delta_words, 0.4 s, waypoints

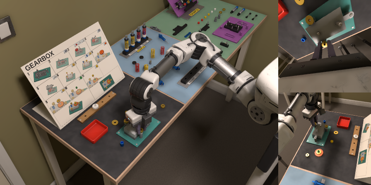R 7 892 696, 0 100 0, 80 0 60, 17. Camera 952, 0 70 71, 100 0 0

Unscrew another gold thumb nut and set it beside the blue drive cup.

R right 0 ccw 52 close 9
